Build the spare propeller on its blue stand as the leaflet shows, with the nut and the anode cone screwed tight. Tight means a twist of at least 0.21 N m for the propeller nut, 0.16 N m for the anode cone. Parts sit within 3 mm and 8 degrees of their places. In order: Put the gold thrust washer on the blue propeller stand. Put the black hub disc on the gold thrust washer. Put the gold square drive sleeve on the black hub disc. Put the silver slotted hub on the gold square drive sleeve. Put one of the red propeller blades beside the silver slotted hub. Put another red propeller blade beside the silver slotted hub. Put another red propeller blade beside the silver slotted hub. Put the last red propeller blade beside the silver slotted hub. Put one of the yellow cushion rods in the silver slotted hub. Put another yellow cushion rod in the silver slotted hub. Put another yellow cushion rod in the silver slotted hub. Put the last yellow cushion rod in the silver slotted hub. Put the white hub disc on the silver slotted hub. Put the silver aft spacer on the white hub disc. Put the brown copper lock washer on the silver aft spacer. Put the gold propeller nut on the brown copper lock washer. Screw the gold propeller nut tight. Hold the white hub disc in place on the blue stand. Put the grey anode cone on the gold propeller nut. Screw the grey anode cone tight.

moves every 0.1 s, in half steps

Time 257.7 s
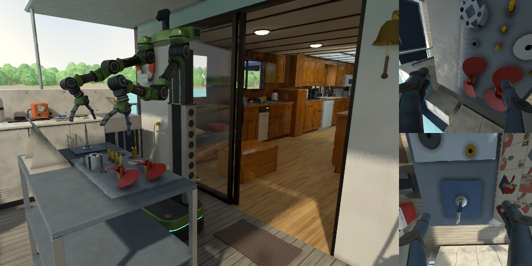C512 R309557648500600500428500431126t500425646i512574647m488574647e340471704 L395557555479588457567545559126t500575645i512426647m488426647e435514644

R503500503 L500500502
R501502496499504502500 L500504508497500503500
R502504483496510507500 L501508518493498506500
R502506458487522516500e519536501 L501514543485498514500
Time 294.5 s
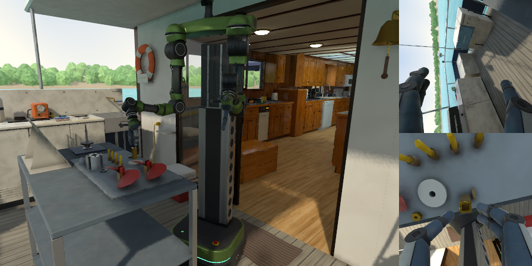C512 R402589607500600500447500585041t500471646i512528646m488528647e461540675 L527533520473537411511593535126t500575645i512426647m488426647e561539635

R496540499
R498542499
R500538500
R500530500
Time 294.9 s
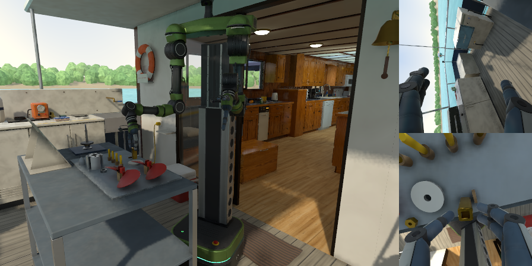C512 R402595607500600501449500586041t500471646i512528646m488528647e460540675 L527533520473537411511593535126t500575645i512426647m488426647e561539635

R500520502
hold
R500506502
hold
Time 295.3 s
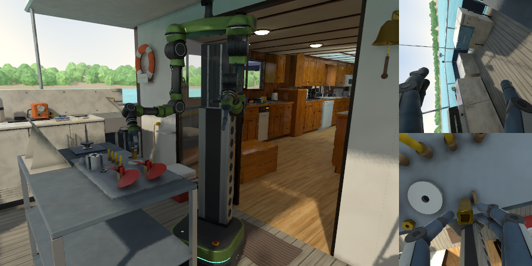C512 R402597607500600500449500586041t500471646i512528646m488528647e460540675 L527533520473537411511593535126t500575645i512426647m488426647e561539635

hold
hold
Rt500505500i500496500m500495500
Ri500495500
Rt500505500m500495500
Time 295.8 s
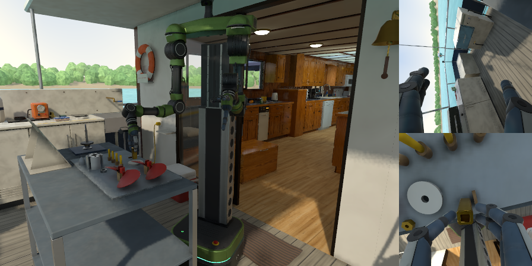C512 R402597607500600500449500586033t500475646i512525646m488525647e461540675 L527533520473537411511593535126t500575645i512426647m488426647e561539635

Rt500505500i500495500m500495500
Rt500505500i500495500m500495500
Rt500505500m500495500
Rt500501500i500495500m500495500
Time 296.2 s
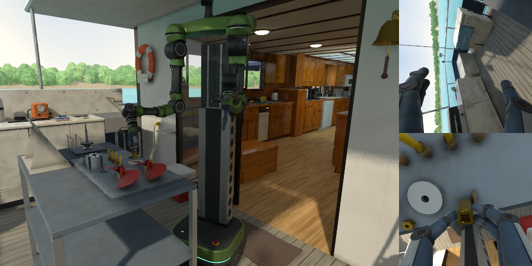C512 R402597607500600500449500586025t500479646i512520647m488520647e461540675 L527533520473537411511593535126t500575645i512426647m488426647e561539635

Ri500500501m500498500
Rt500507497i500496498m500495498
Rt500514495i500492497m500491497
Rt500518493i500488495m500488495
hold
R500500500i500488496m500487495
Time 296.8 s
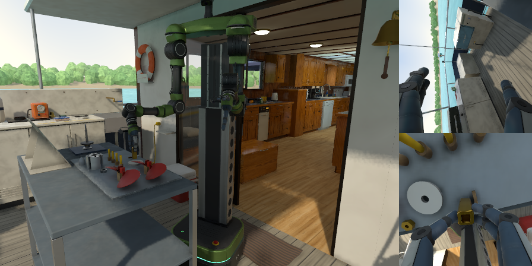C512 R402597607500600500449500586022t500481645i512519646m488519646e461540675 L527533520473537411511593535126t500575645i512426647m488426647e561539635

R500494500
R500486500
R500472500
R502462501
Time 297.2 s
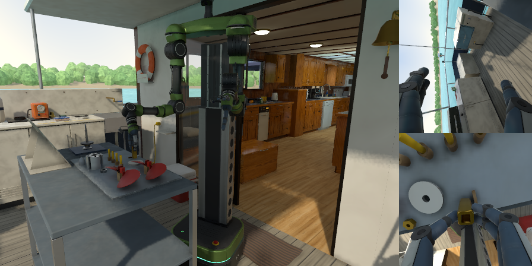C512 R402596607500600501449500586022t500481645i512519646m488519646e460540675 L527533520473537411511593535126t500575645i512426647m488426647e561539635

R500460502
R502468501
R500480500
hold
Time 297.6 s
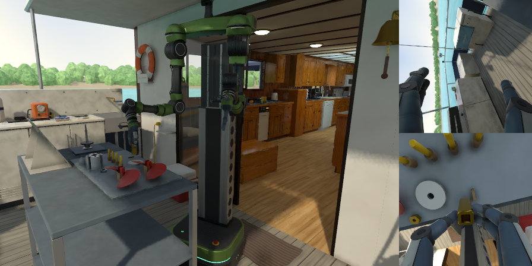C512 R402591607500600500449500586022t500481645i512519646m488519646e460540675 L527533520473537411511593535126t500575645i512426647m488426647e561539635

hold
hold
R493490506500504500500
R483478513500512500500
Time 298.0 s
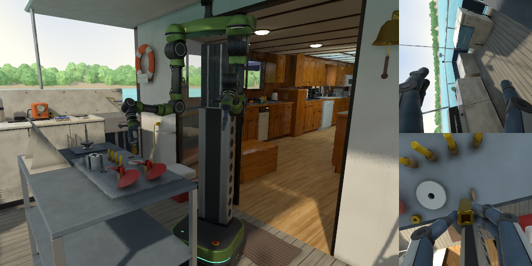C512 R401589607500600500449500586022t500481645i512519646m488519646e460540675 L527533520473537411511593535126t500575645i512426647m488426647e561539635

R457462527500524500500
R434452540500536500500
R410444552500546500500
R398442561500554502500
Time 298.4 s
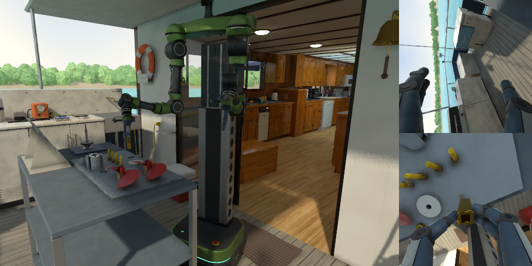C512 R390582613501600500468500595022t500481645i512519646m488519646e458540674 L527533520473537411511593535126t500575645i512426647m488426647e561539635

R391442565500556502500
R389444567502556501500
R387446568502556500500
R385446568502554500500
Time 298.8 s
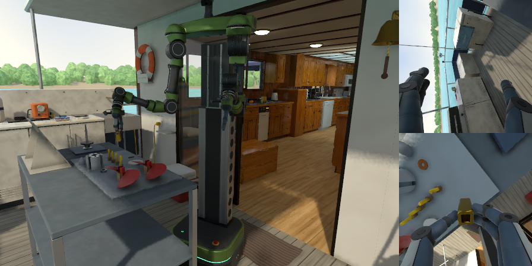C512 R371572624501600500499500600022t500481645i512519646m488519646e450539671 L527533520473537411511593535126t500575645i512426647m488426647e561539635

R383448569500554502500
R382448571500552502500
R382450571500550502500
R380450572502550501500
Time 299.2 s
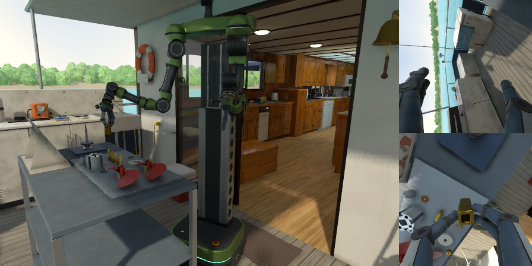C512 R352564635501600500528500596022t500481645i512519646m488519646e438537670 L526533520473537411511593535126t500575645i512426647m488426647e561539635

R378450572502548501500
R378450572500548502500
R376452573500546500500
R379454574500544500500
